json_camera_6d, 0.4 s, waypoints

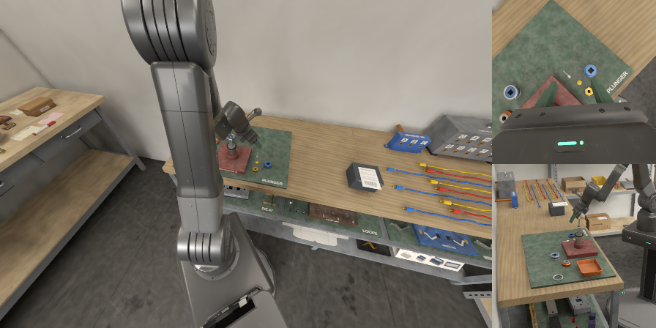R 41 -105 782, 41 33 85, 57 64 -52, 65. Base. Camera 708, 0 -63 -77
{"arm": {"position": [0.041, -0.105, 0.782], "rotation": [0.712, -0.698, -0.076, 0.569, 0.637, -0.520], "gripper": 0.065}, "base": [0.000, 0.000, 0.000]}

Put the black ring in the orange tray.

{"arm": {"position": [-0.072, -0.174, 0.739], "rotation": [0.714, -0.696, -0.074, 0.566, 0.637, -0.523], "gripper": 0.065}, "base": [0.000, 0.000, 0.000]}
